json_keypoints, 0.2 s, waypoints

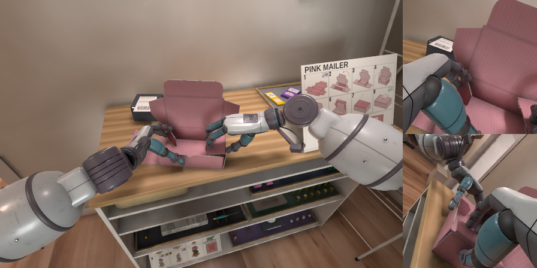R 684 -62 68, 19 43 -88, 2 90 44, 46, tips 21 26 153, 30 93 155, 5 90 154. L 703 97 54, 39 -68 -62, -90 -44 -9, 119, tips 20 15 151, 36 -126 154, 6 -127 155. Base. Head 0 41. Camera 226 0 514, 76 0 -65, 0 -100 0
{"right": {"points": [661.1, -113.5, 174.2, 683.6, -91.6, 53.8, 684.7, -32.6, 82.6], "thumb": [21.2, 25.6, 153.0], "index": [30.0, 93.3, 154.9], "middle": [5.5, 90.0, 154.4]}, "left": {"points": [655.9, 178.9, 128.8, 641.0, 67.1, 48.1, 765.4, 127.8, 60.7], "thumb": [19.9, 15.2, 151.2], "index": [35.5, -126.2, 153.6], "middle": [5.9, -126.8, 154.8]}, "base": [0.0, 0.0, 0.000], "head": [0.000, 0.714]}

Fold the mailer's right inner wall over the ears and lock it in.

{"right": {"points": [662.8, -90.7, 171.7, 683.8, -85.4, 50.5, 686.3, -33.1, 65.5], "thumb": [22.2, 33.6, 152.0], "index": [30.0, 87.4, 153.9], "middle": [5.5, 88.2, 154.4]}, "left": {"points": [660.0, 177.5, 120.2, 648.2, 68.2, 41.0, 761.0, 123.7, 47.6], "thumb": [21.6, 12.2, 152.7], "index": [29.7, -120.2, 155.3], "middle": [6.0, -127.0, 154.7]}}
